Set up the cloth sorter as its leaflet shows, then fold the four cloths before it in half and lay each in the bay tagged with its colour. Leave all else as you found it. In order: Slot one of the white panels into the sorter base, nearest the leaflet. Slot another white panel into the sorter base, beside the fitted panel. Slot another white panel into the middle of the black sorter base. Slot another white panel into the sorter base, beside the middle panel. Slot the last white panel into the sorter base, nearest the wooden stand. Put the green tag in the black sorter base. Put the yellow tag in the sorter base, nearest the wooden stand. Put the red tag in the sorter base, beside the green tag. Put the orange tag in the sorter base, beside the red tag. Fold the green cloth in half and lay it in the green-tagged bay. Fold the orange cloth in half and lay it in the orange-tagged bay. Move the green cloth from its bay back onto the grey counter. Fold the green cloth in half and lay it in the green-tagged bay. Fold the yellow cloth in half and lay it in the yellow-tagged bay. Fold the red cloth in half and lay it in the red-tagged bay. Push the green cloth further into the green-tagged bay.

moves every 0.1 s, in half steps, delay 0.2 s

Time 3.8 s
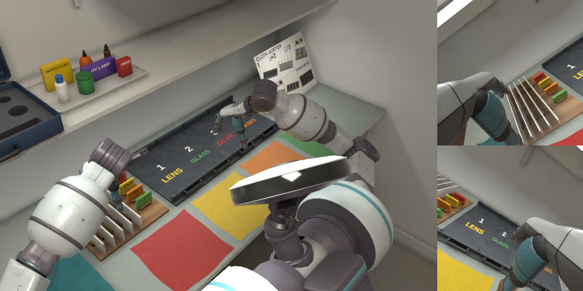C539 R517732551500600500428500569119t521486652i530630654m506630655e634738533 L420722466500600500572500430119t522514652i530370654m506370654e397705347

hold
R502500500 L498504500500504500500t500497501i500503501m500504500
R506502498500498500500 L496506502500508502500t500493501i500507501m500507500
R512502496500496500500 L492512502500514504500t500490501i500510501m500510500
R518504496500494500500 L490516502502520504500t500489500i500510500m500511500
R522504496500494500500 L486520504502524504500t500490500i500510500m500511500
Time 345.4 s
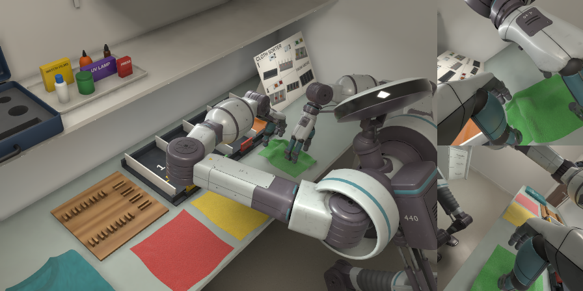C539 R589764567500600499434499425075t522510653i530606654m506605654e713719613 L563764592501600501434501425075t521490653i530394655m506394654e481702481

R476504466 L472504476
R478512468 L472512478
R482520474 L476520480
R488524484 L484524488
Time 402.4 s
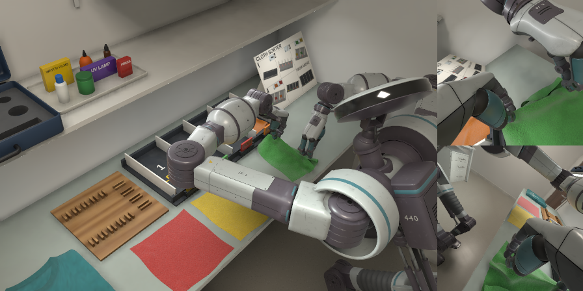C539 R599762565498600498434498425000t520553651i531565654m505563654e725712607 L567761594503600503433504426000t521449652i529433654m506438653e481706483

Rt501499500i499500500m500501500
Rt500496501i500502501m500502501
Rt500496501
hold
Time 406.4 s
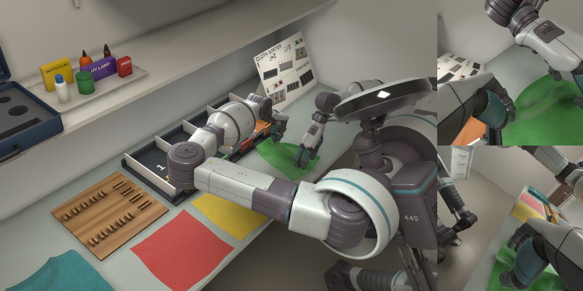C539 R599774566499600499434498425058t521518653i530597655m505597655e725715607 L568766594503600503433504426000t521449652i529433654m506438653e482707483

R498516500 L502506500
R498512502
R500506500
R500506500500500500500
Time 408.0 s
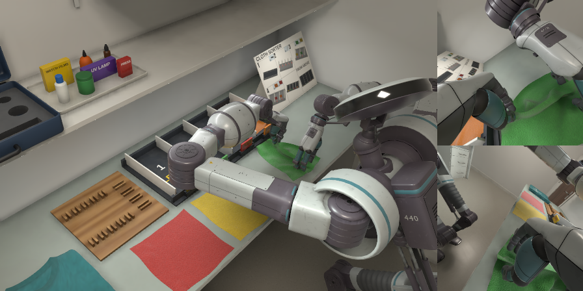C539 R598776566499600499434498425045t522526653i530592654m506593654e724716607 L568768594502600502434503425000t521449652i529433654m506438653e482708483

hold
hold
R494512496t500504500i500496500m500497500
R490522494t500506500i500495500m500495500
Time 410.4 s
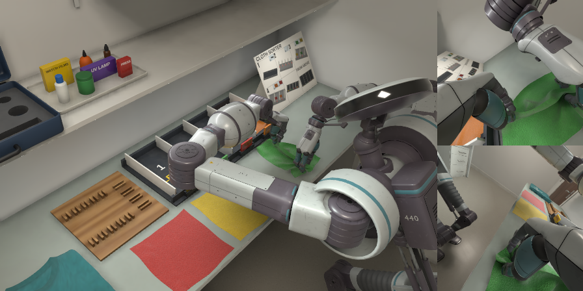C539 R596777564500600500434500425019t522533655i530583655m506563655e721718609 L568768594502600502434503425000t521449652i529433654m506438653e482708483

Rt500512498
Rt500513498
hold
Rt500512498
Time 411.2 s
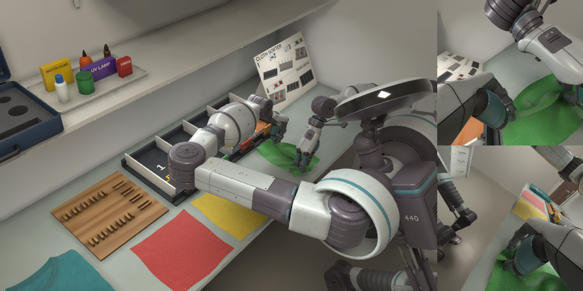C539 R596777564499600500434500425009t521542655i530583655m506561654e721718609 L568768594502600502434503425000t521449652i529433654m506438653e482708483

Rt501517495i500493498m500496498
Rt502525490i500486496m500492496
R500502500t503530487i500484495m501490495
hold
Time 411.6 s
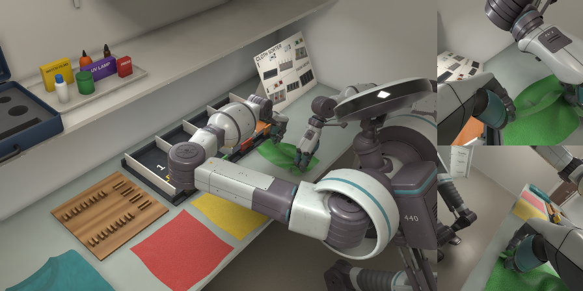C539 R596777564499600500434499425004t521548655i530581654m506562655e721718609 L568768594502600502434503425000t521449652i529433654m506438653e482708483

hold
Rt500524490
hold
hold
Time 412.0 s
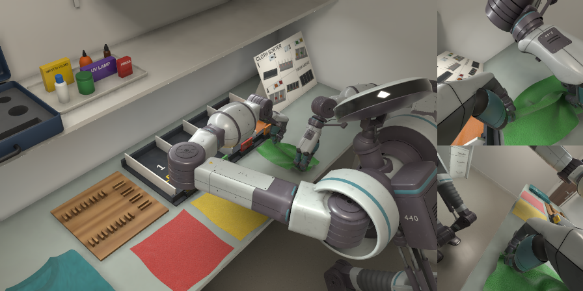C539 R596777564499600499434498425000t525554653i530575653m507564656e721718609 L568768594502600502434503425000t521449652i529433654m506438653e482708483

R500496500 L500498500
R500490500m500488494
R500484500 L500496498
R500480502 L500494498
R500476502 L500490498
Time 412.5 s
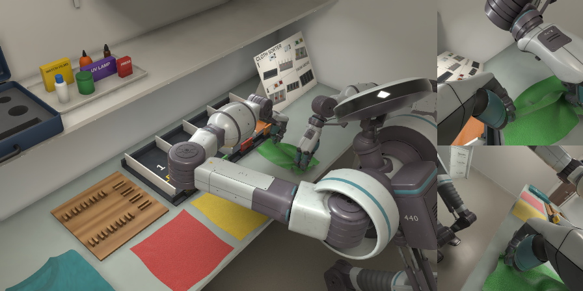C539 R596776564499600499434498425000t525554653i530575653m506563656e721718609 L568767594502600502434503425000t521449652i529433654m506438653e482708483

R500472502 L498490498
R500470500498500500500 L498488498
R500470500 L498484498
R502472502 L500480500
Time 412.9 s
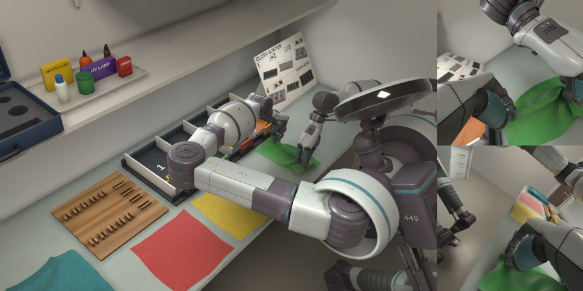C539 R596771564499600499434498425000t525555653i530576653m505562655e721717609 L568765594502600502434503425000t521449652i529433654m506438653e482707483

R502472502 L500478500
R500470502 L500478500
R500472500 L498478500
R500476500498500502500 L498480500
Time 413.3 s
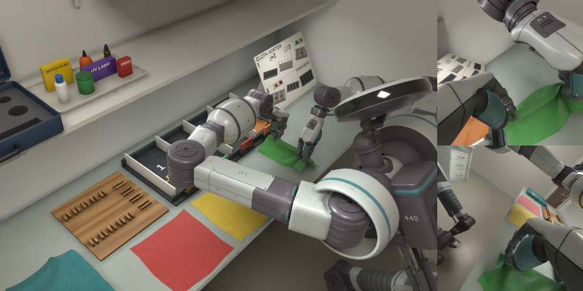C539 R596764565499600498434498425000t525555653i530576653m505562655e722715609 L568761594502600502434503425000t521449652i529433654m506438653e481705483

R500480500 L498484498502500498500
R500486502 L500488498e498490496
R500490500 L500492500500500500500
hold
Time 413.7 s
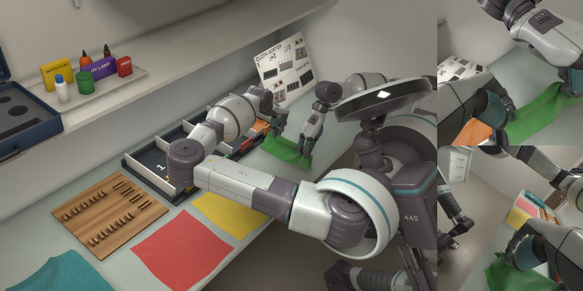C539 R596759565498600498434497425000t525555653i530576653m505562655e722714609 L567757593503600503434504425000t521449652i529433654m506438653e481704482

hold
hold
hold
hold
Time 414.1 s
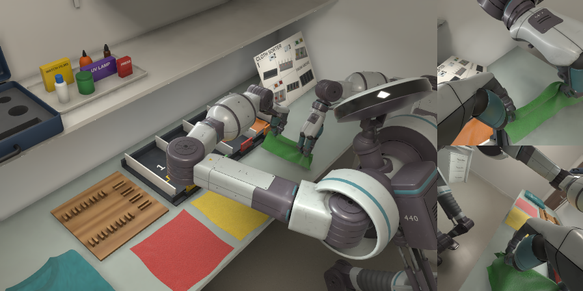C539 R596759565498600497434497425000t525555653i530576653m505562655e722714609 L567756594503600503434504425000t521449652i529433654m506438653e481702482

hold
hold
hold
hold
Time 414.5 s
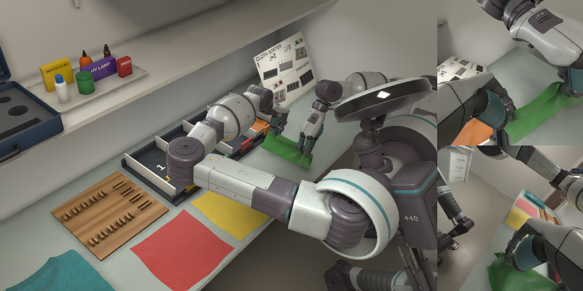C539 R596759565498600497434497425000t525555653i530576653m505562655e722714609 L567756593503600503434504425000t521449652i529433654m506438653e481702482

hold
R498492498 L496492496502500498500
R494484496498500502500 L492482494504500496500
R490474492494500506500 L486470490506500494500
R488466490492500508500 L482462488508500492500
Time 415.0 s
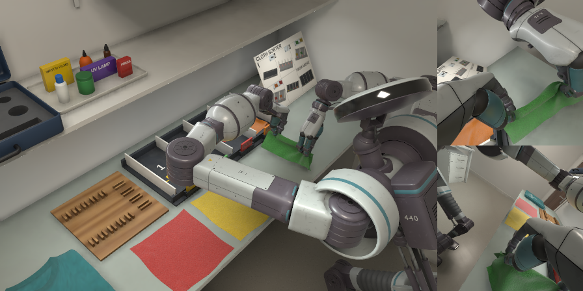C539 R596758565498600497434496425000t525555653i530576653m505562655e722714609 L567755593503600504434505425000t521449652i529433654m506438653e481702481

R486456488490500508500e500488502 L476454484510500490500
R482450488490500510500 L472450482510500490500
R474450492490500510500 L466448486512500490500
R466456496490500508500 L460454494510500490500e482508456
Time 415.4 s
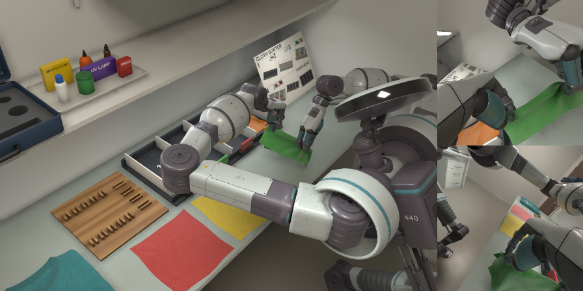C539 R593749562492599491434488426000t525555653i530576653m505562655e721713609 L563747590509599510434514426000t521449652i529433654m506438653e478703474

R456466506492500506500 L450464504508500492500e486508464
R448476516494500506500 L444474514506500494500e490512472
R446488524496500504500 L442486522504500496500e496516486
R444496526496500502500 L444494526504500498500e500514498
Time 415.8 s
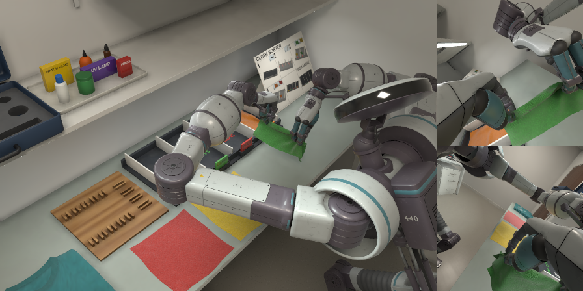C539 R585741562487598485435480427000t525555653i530576653m505562655e716714612 L554737590515597518435523427000t521449652i529433654m506438653e474704465

R444500528 L444500528e500514500
R444500530 L442500530e502512506
R444500530 L442500530502498500500e502510506
R444502528 L444502530e504510510
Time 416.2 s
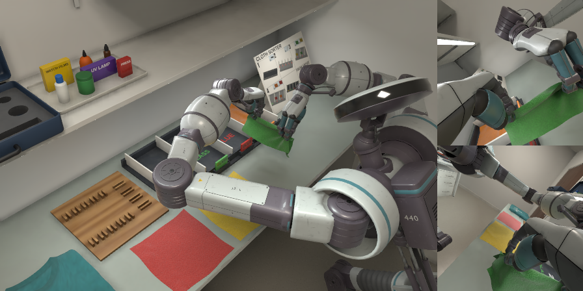C539 R573740567486597483436477427000t525555653i530576653m505562655e704718617 L542736595516597520436526428000t521449652i529433654m506438653e474708463

R444502528500500502500 L444502530e504510510
R444502530 L444502530502500502500e504506510
R444502530 L442504530e504506510
R444500528 L442500530502498500500e506508514
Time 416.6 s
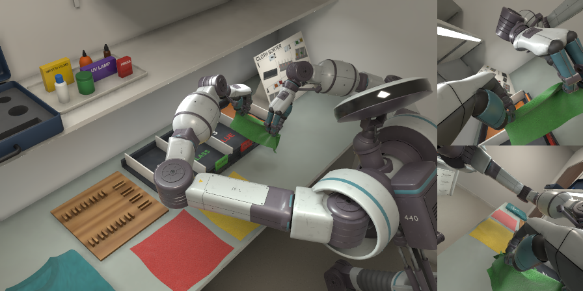C539 R561740573485597482436477427000t525555653i530576653m505562655e691721620 L530736601517596521436526428000t521449652i529433654m506438653e475710465

R444502528 L444500530502498500500e506508514
R444502530500502502500 L444500530e508506518
R444502530 L442504530502500502500e508506520
R444502530 L442502530e510504524
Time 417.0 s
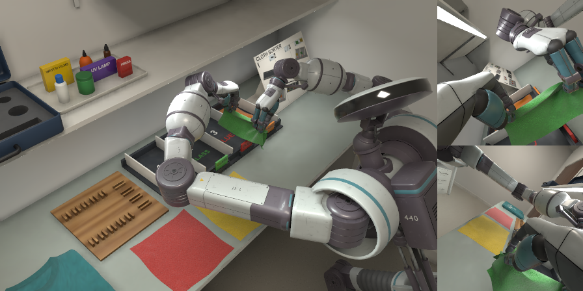C539 R548740579485597482436477427000t525555653i530576653m505562655e679723622 L517737607516596522437527428000t521449652i529433654m506438653e476712469

R444502528 L444502530e512506524
R444500528 L444500530502498500500e510498524
R444502528 L444502530504498500500e510500526
R444502530 L442502530e514502532
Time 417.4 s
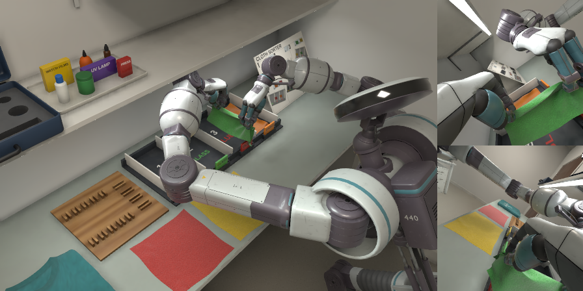C539 R536740585485597481436476427000t525555653i530576653m505562655e668725623 L505737613516596523436528428000t521449652i529433654m506438653e478713474

R444500530500500502500 L442502530e516498534
R446502528 L444502530e518494534
R452504526 L450502526502498502500e514490532
R458500522 L458500522
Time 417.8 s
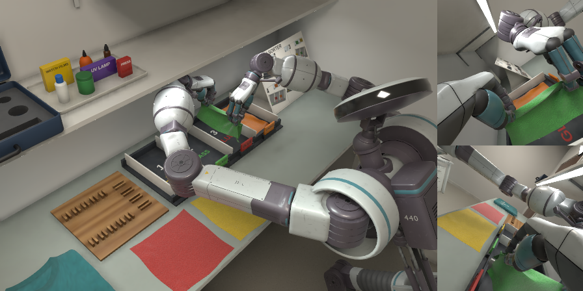C539 R524741590484597481436475427000t525555653i530576653m505562655e655725623 L493737619517596524437529428000t521449652i529433654m506438653e481713480

R470500516 L468500516
R478498510 L480500512502500502500
R490500506 L488500506
hold
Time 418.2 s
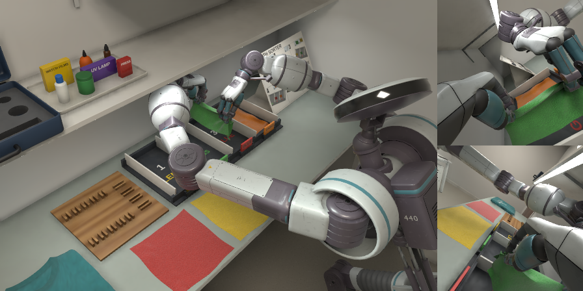C539 R516741594484597481436475427000t525555653i530576653m505562655e646726622 L484738623516595525437530428000t521449652i529433654m506438653e484712487

hold
hold
R500500500
hold
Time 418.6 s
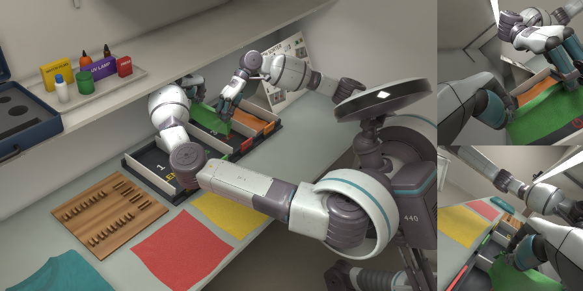C539 R515741595484597481436475427000t525555653i530576653m505562655e645726622 L484738623516595525437530428000t521449652i529433654m506438653e484712488

hold
R502502500 L500502502498500502500
R502508502502500500500 L502506502
R504516502504500498500 L504512504496500504500
R504524502504500496500e504492502 L506520506494500506500
R506530504506500494500e504492502 L508524508492500508500
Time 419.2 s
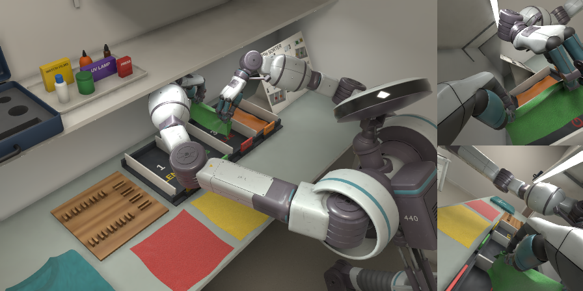C539 R515742595484597482436476427000t525555653i530576653m505562655e645726622 L484738623515596525437528428000t521449652i529433654m506438653e485711488

R508534506508500492500 L508528508490500510500
R508538504508500492500 L508530506490500510500
R506540502508500492500 L506532506490500510500
R500538498508500494500 L500532502488500510500
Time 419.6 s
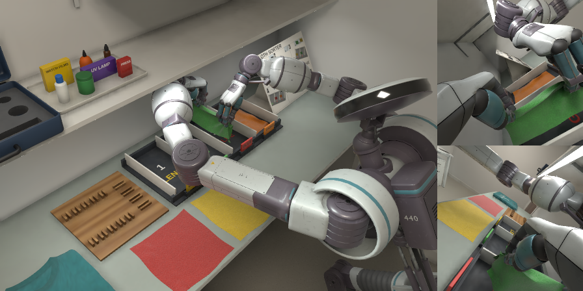C539 R516748596488598486435482426000t525555653i530576653m505562655e646725622 L485743624510598519435521427000t521449652i529433654m506438653e486711491

R492532490506500494500 L494530494488500512500
R486524482504500496500 L486524484490500512500
R480516476 L478518476492500510500e492488492
R476510474502502498500 L474512472492500506500e492490490
